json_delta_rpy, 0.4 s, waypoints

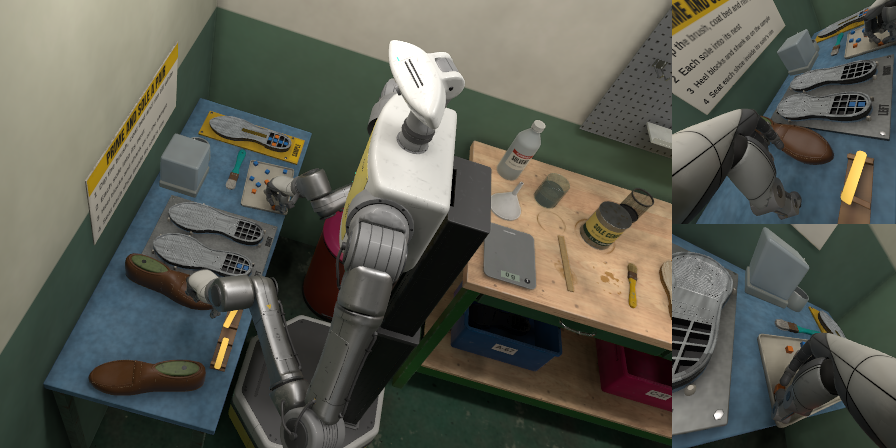R 311 -277 6, 0 0 -100, 83 -55 0, 0, tips 18 39 123, 19 62 125, 7 47 80, -11 44 71. L 393 173 103, -1 0 -100, -77 64 1, 45, tips 12 -9 132, 16 -93 134, 7 -47 80, -11 -43 71. Base. Camera 231 931 1439, -6 -64 -76, -95 -18 24

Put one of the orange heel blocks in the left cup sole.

{"right": {"position": {"x": -0.6, "y": -0.2, "z": 9.5}, "thumb": {"thumb_x": 1.0, "thumb_y": 4.0, "thumb_z": -2.0}, "index": {"index_x": 1.0, "index_y": -5.0, "index_z": -3.0}, "middle": {"middle_x": 0.0, "middle_y": 0.0, "middle_z": -4.7}, "ring": {"ring_x": 0.0, "ring_y": 0.0, "ring_z": -3.0}}, "left": {"position": {"x": 0.1, "y": 0.0, "z": -0.1}, "thumb": {"thumb_x": 0.0, "thumb_y": 0.5, "thumb_z": 0.4}, "index": {"index_x": -0.1, "index_y": -0.1, "index_z": 0.0}, "middle": {"middle_x": 0.0, "middle_y": 0.0, "middle_z": 0.1}, "ring": {"ring_x": 0.0, "ring_y": 0.0, "ring_z": 0.1}}}
